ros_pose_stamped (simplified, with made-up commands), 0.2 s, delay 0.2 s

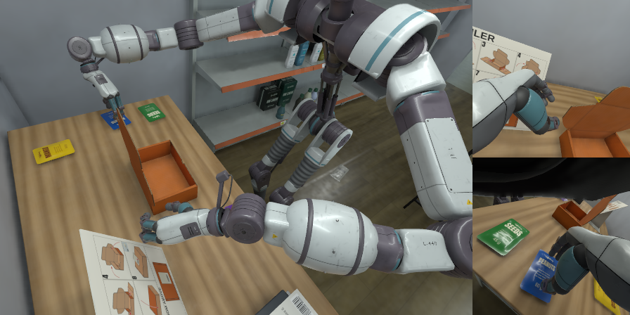R 691 -482 836, 1 0 -100, -24 97 0, 62, tips 21 17 153, 30 99 155, 6 99 155. L 720 156 960, 11 -78 -62, -99 -16 2, 39, tips 21 -28 153, 30 -88 154, 5 -88 154. Base. Camera 804 499 1562, -46 -51 -73, -83 54 14
right_pose: {position: {x: 0.6906, y: -0.4816, z: 0.8363}, orientation: {x: -0.119, y: 0.993, z: 0.001, w: 0.003}}
right_gripper: {position: 0.0623}
right_thumb: {thumb_x: 0.0214, thumb_y: 0.0166, thumb_z: 0.1533}
right_index: {index_x: 0.0300, index_y: 0.0994, index_z: 0.1547}
right_middle: {middle_x: 0.0059, middle_y: 0.0992, middle_z: 0.1547}
left_pose: {position: {x: 0.7202, y: 0.1562, z: 0.9599}, orientation: {x: 0.687, y: -0.582, z: 0.326, w: 0.288}}
left_gripper: {position: 0.0395}
left_thumb: {thumb_x: 0.0210, thumb_y: -0.0283, thumb_z: 0.1527}
left_index: {index_x: 0.0301, index_y: -0.0884, index_z: 0.1544}
left_middle: {middle_x: 0.0054, middle_y: -0.0880, middle_z: 0.1541}
base: {forward: 0.0000, left: 0.0000, turn_left: 0.000}

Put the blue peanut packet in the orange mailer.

right_pose: {position: {x: 0.6944, y: -0.4805, z: 0.8006}, orientation: {x: -0.119, y: 0.993, z: 0.001, w: 0.003}}
right_gripper: {position: 0.0490}
right_thumb: {thumb_x: 0.0215, thumb_y: 0.0231, thumb_z: 0.1533}
right_index: {index_x: 0.0300, index_y: 0.0913, index_z: 0.1548}
right_middle: {middle_x: 0.0060, middle_y: 0.0911, middle_z: 0.1547}
left_pose: {position: {x: 0.7199, y: 0.1563, z: 0.9603}, orientation: {x: 0.687, y: -0.582, z: 0.326, w: 0.288}}
left_thumb: {thumb_x: 0.0211, thumb_y: -0.0286, thumb_z: 0.1527}
left_index: {index_x: 0.0300, index_y: -0.0876, index_z: 0.1543}
left_middle: {middle_x: 0.0054, middle_y: -0.0876, middle_z: 0.1541}
base: {forward: 0.0000, left: -0.0001, turn_left: 0.000}
